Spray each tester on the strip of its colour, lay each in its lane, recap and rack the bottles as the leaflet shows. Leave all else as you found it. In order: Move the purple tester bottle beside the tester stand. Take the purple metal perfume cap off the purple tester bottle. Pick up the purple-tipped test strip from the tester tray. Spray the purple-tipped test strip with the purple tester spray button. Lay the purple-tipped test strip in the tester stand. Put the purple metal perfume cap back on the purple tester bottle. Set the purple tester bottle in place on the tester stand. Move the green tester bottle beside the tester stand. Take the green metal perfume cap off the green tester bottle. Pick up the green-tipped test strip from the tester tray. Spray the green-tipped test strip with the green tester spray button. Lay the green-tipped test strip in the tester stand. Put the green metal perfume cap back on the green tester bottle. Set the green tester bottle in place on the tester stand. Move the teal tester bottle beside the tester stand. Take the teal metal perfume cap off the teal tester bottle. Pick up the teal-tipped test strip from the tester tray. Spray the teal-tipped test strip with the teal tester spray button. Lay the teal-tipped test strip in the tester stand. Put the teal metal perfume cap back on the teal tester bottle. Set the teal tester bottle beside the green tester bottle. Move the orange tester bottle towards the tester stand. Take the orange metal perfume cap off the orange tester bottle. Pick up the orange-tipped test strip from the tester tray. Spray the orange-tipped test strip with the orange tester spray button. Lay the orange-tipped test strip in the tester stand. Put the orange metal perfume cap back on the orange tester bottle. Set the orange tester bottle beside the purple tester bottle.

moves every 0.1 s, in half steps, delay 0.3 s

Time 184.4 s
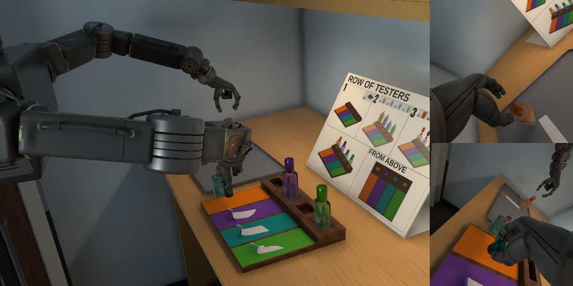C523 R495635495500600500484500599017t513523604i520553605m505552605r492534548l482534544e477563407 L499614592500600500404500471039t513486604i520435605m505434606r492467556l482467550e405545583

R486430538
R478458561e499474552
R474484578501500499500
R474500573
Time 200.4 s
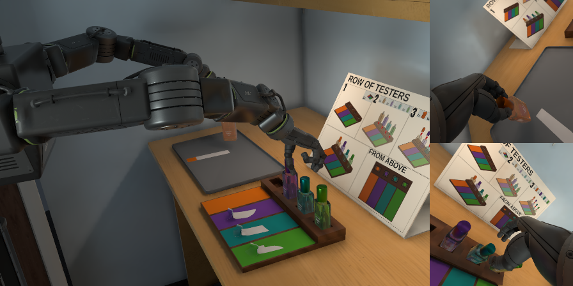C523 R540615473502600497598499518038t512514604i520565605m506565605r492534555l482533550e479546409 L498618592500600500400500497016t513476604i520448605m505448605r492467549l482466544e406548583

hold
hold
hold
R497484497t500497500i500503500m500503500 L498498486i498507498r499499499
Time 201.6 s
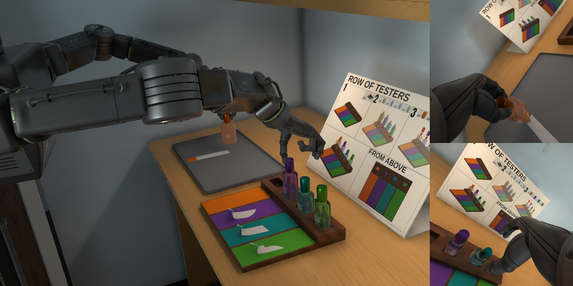C523 R537609476501600507599498515061t512503604i520576605m506576605r492534555l482533550e478544404 L497619578500600500400500495016t513476604i520448605m505448605r491464547l482465543e405546583

R427502557547510500500 L487502365497496500500
R427500557547512500500 L488502372497496500500
R427500557547512500500e499550499 L488502381499496501500
R425502558547512500500 L490506403
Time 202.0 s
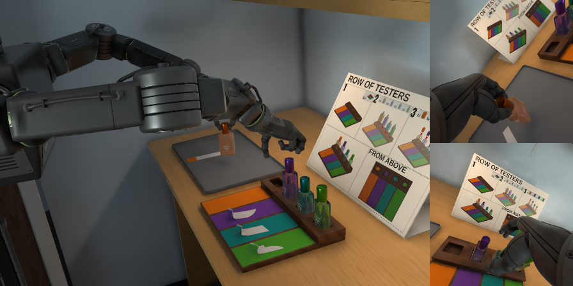C523 R526609486503594533600494507061t512502604i520576605m506576605r492534555l482533550e478548400 L495619555500600500400500493016t513476604i520448605m505448605r491464547l482465543e409547582

R425504558547510500500 L492510429
R425504558547512500500 L495518459
R425502558548512499500e488580519 L496526481
R425502558548512499500e483582526 L497530494
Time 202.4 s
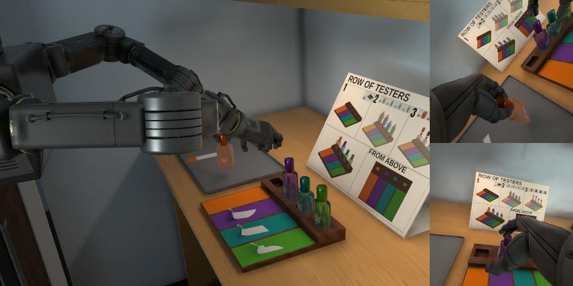C523 R514609497506582556600494498061t512502604i520576605m506576605r492534555l482533550e478557400 L494620536499600500400499490016t513476604i520448605m505448605r491464547l482465543e416549578

R425504558548512499500e475596529 L499528499
R427504557547512500500e459618530 L497520497
R436508551547512500500e445632529 L499512499
R449522539541510500500e435628524 L497506497
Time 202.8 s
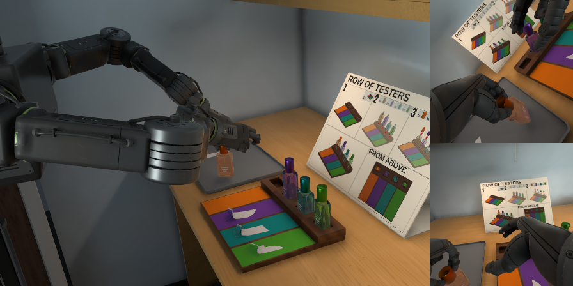C523 R502608507511564576599496490061t512502604i520576605m506576605r492534555l482533550e475571403 L493625533499600499400499490016t513476604i520448605m505448605r491464547l482465543e418551577

R464544525531508498500e429616517
R480572513520506498500e422608510
R490594507e416600507
R497604503e427580510
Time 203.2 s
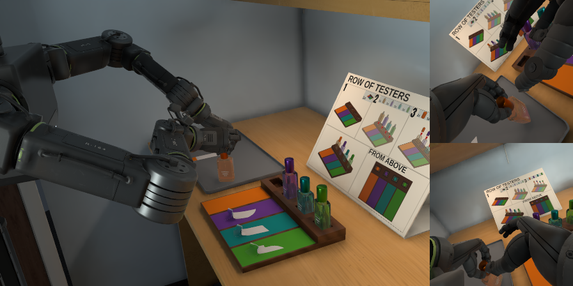C523 R492610517516543589598500483061t512502604i520576605m506576605r492534555l482533550e466592407 L493627533499600499400499490016t513476604i520448605m505448605r491464547l482465543e419552577

R500598508e436562519
R502578523e448544535
R506556538e461526549
R508540550
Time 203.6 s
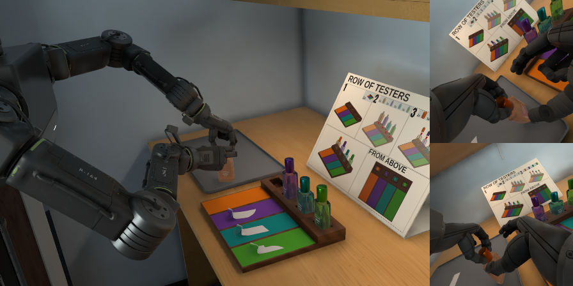C523 R491624519518537591598500481061t512502604i520576605m506576605r492534555l482533550e453606409 L493627533499600499400499490016t513476604i519448605m505448605r491464547l482465543e419552577

R509530554
R508522544
R506514533
R504508516
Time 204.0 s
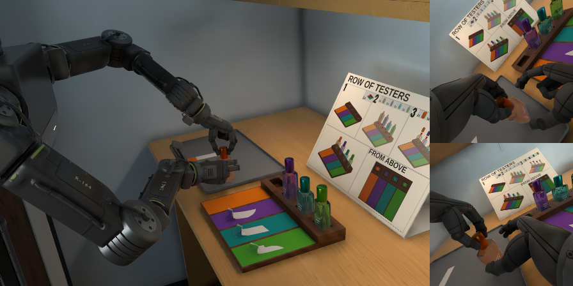C523 R492634525518537591598500481061t512502604i520576605m506576605r492534555l482533550e448610418 L493627533499600499400499490016t513476604i519448605m505448605r491464547l482465543e419552577

hold
hold
hold
hold
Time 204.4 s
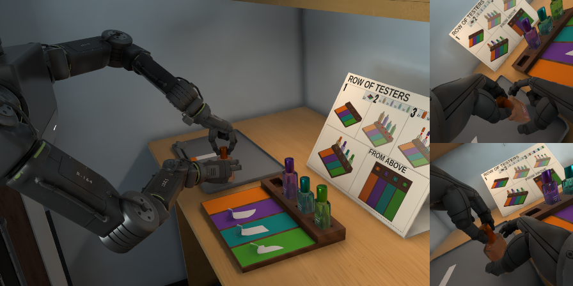C523 R493637531518537591598500481061t512502604i520576605m506576605r492534555l482533550e446609424 L493627533499600499400499490016t513476604i519448605m505448605r491464547l482465543e419552577

hold
R499500501t500505500i500494500m500495500 Lt501482494i499510497m500508497
Lt501481493i499510496
R499502501t500505500i500494500m500495500 Lt501479493i498511496m500509497
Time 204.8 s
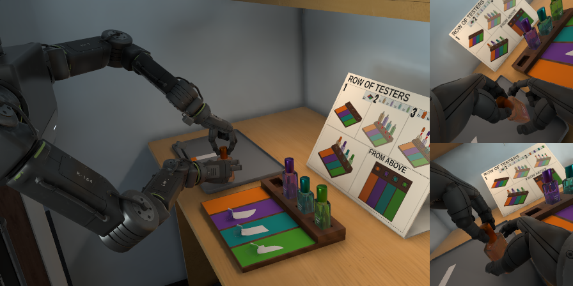C523 R493637531518538591598500481061t512502604i520576605m506576605r492534555l482533550e446609424 L493627533499600499400499490016t513476604i519448605m505448605r491464547l482465543e419552577

R499500499t500505500i500494500m500495500 Li498511496
Rt500505500i500494500m500495500
Rt500504500i500495500m500495500
Rt500504500i500501500m500495500
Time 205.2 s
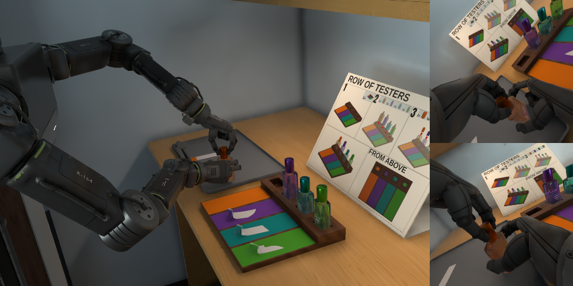C523 R493637532518538591598500481050t512507604i520570605m506571605r492534555l482533550e446609424 L493627533499600499400499490015t512476604i520449605m505448605r491464547l482465543e419552577

Rt500504500i500501500m499500500
Rt500501500i500499500m500499500
Rt501508499i500495500m500495499r500500499
Rt501515497i499490499m500490497r500500497l501500498
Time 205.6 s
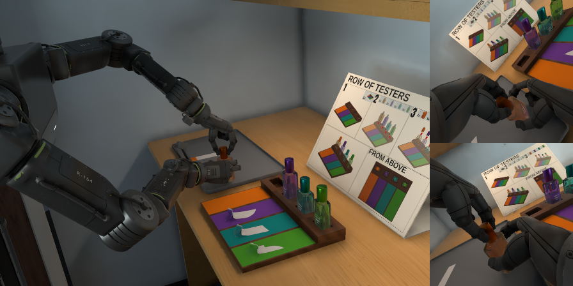C523 R493637531518538591598500481043t512512605i520568605m506567606r492534555l482533550e446609424 L493627533499600499400499490015t512476604i520449605m505448605r491464547l482465543e419552577

Rt502520496i499489499m499488497
L499496499
Rt501520496i499488498m500487497r500500498l501500498 L499490499
Rr500500498 L499482499
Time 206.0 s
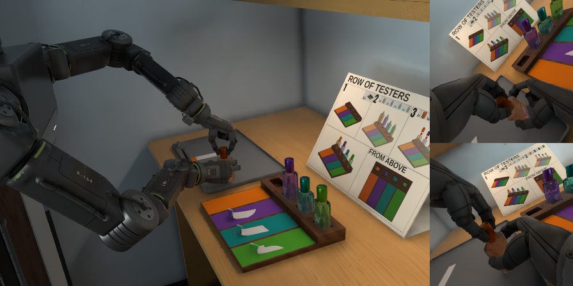C523 R493637531518538591598500481040t513514604i520567605m506566605r492534554l482533549e446609424 L493627533499600499400499490015t512476604i520449605m505448605r491464547l482465543e419552577

Rm500488497r500500498l500500498 L499472499e497484503
R497500497t500521495m499489497r500500498l500500498 L500456497m500510496e498478504
L497448497e496474501
Rr500500498l500501498 L497454497e494478503
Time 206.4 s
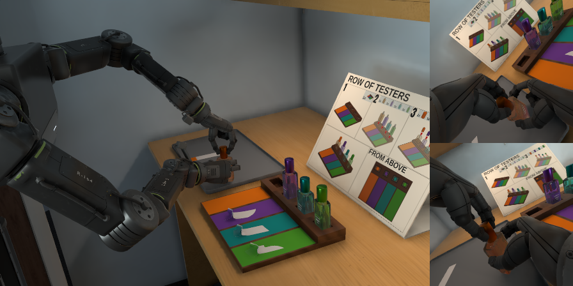C523 R493637532518538591598500481040t514513604i520566605m506565605r492534551l483533546e446609424 L493626533499600499400499490015t512476604i520449605m505448606r491464547l482465543e418551577

L499464499e494484503
L499478499e500490500
Ri499490499r500501499l500501499e494502503
hold
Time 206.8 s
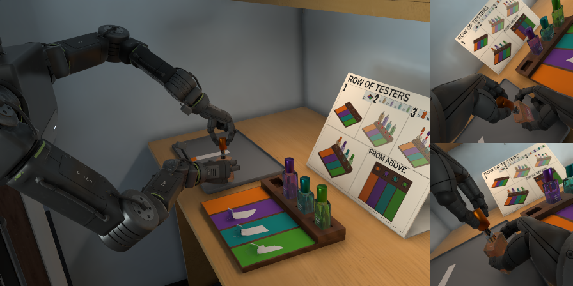C523 R493637531518538591598500481040t512513604i520565605m505565605r492534549l482534544e446609424 L493618533499600499400499490015t512476604i520449605m505448606r491464547l482465543e417547578

Lt503480493m500510495
hold
Rr500501499
hold
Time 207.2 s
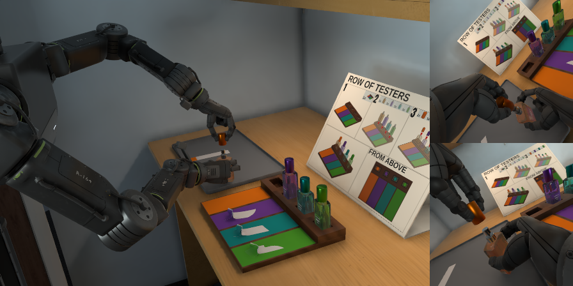C523 R493637531518538591598500481040t512513604i520566605m505565605r492535548l482535543e445610424 L493616533499600499400499490015t512476604i520449605m505448606r491464547l482465543e417547578

hold
hold
hold
Rt500511499i500495500m500494499 Lt503481493m500509496
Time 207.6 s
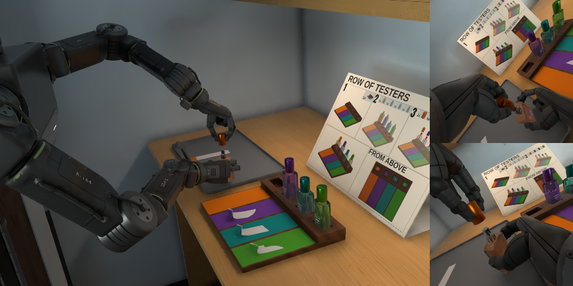C523 R493637531518538591598500481040t512513604i520566605m505565605r492536547l482535543e445610424 L493616533499600499400499490015t513476604i520449605m505448605r491464547l482465543e417547578

R499498496t500499500i500499500m500499500 Lt503482494i498510497
Ri500501500m500501500 Lt502483495m500508497
Rt500499500i500502500m500502500
R497496494t500499500i500503500m500502500 Lt501484495m500507497
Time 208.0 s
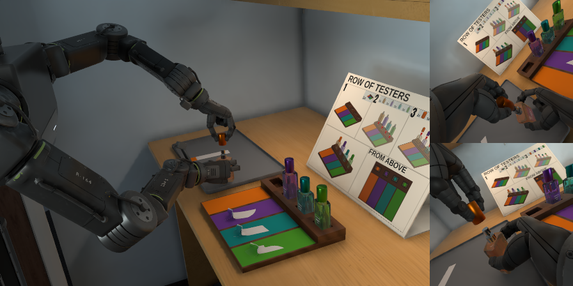C523 R493637531518538591598500481041t512513604i520566606m505566605r492536547l482535543e445610424 L493616533499600499400499490015t513476604i520449605m505448605r491464547l482465543e417547578

R496494490t500498500i500503500m500503500 Li498509497
R494490476t500492500i500508500m500508500r500500502l500499502 L500498497
R492484461t500491500i500508500m500508500r500499503l501498503 Lt501484495
R489476444499498499500t500494500m500506500r500498504l500499504 Li499509497
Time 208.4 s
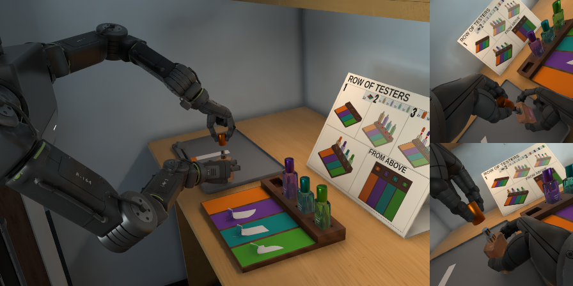C523 R493637531518538591598500481045t512510604i520568606m505568605r492536547l482535543e445610423 L493616533499600499400499490016t513476604i520448606m505448606r491464547l482465543e417547578

R491470435496496498500t501505500i500498500m500496500r500499507l500499506e521496429
R497470435486490497500t501505500m500495500e537480428 Lt501485495
R504470442478482493500t500505500m500495500e551462434
R511474447469476490500t500505500i500496500m500495500e560448439 L500490497501498499500
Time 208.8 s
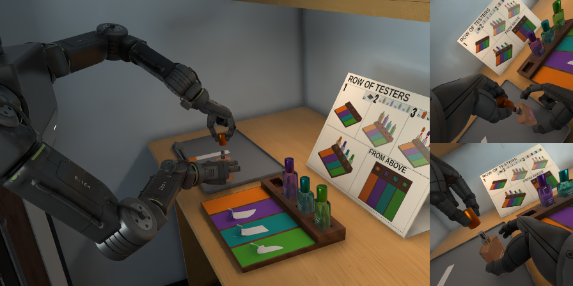C523 R491634524518538591598500481061t512502604i520576606m505576605r492534551l482533546e447611414 L493616533499600499400499490016t513476604i520448606m505448606r491464547l482465543e417547578

R518474448465472489500m500495500 L503484494501496499500
R521474446462472489500t500504500i500496500m500495500 L516484482501490499500
R522472444461472490500t500504500i500496500m500494500 L532488467501484499500
R522472444459472488500t500504500i500496500m500494500 L553496448501478499500e578496449
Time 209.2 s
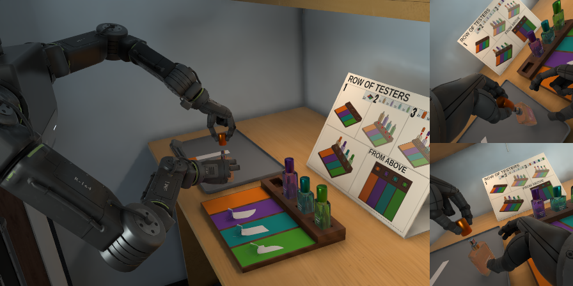C523 R492630514511550586599494491048t513509605i520571606m505569606r492534556l482533550e456604403 L494616533499600499401499490016t513476604i520448606m505448605r491464547l482465543e417547578

R525472444461472490500t500504500i500495500m500494500 L566502436503474500500
R523472446462472489500t500504500i500495500m500494500 L566516436503474500500
R523472446462472489500t500504500i500494500m500494500 L554538447501476499500
R522470447459472488500t500504500i500494500m500494500e544400473 L534570466501484499500
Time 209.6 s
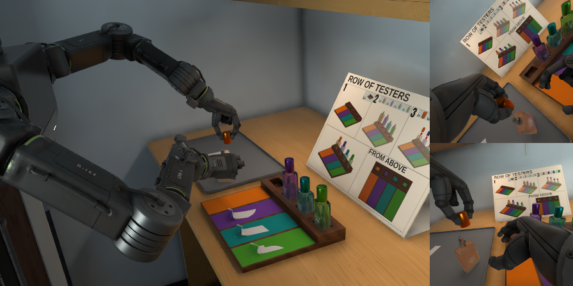C523 R496626505502567574599487509037t513514605i520566606m505561606r492534556l482533551e465590395 L500614527500600500402500480016t513476604i520448606m505448605r491464547l482465543e427546571

R520470448459470488500t500504500i500494500m500494500e539396478 L516598482e536556459
R520472448461472490500t500504500i500494500m500494500e532396481 L505616493e524562467
R520472448461472490500t500505500i500493500m500495500 L500618497e518566470
R522472447461472490500t500505500i500493500 L497602500e512558475
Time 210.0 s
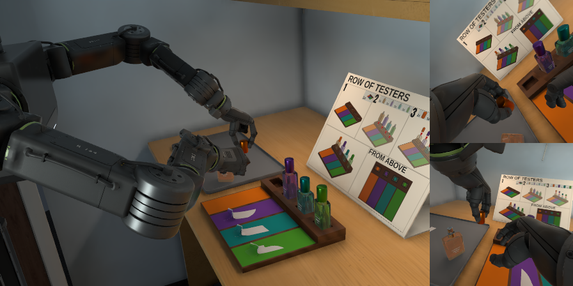C523 R499623496497582557595485528025t513519605i520559606m505554606r492534556l482533551e472574390 L509622519499600501405499468016t513476604i520448606m505448605r491464547l482465543e438552562

R522472447459472488500t500505500i500493500 L497578500
R520472448459472488500t500505500 L496552501500500497500
R519472450461472490500t500505500 L497530500
R517476454461472490500t500502499i500499499m500499499 L497516500
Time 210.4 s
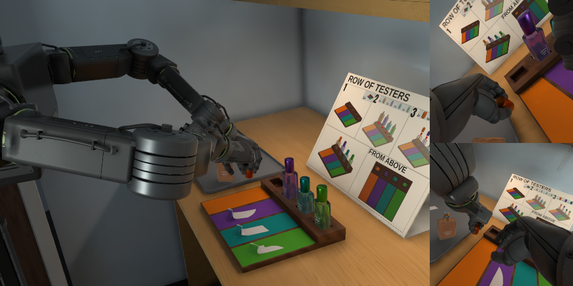C523 R503619486495593536588487546013t513524605i520551606m505548606r492534556l482533551e476558387 L510641519499600501405499467016t513476604i520448606m505448605r491464547l482465543e440562558

R514480460464474490500t500506498i499497498m500497498r500500499l501500499
R511484471469478490500t500502500i500501500m500499500r500499500
R506488480478484493500i500501501m500501501 Lt501488497i499507498m500505498
R503492489486492497500 L497498500t500496499i500502499m500502499
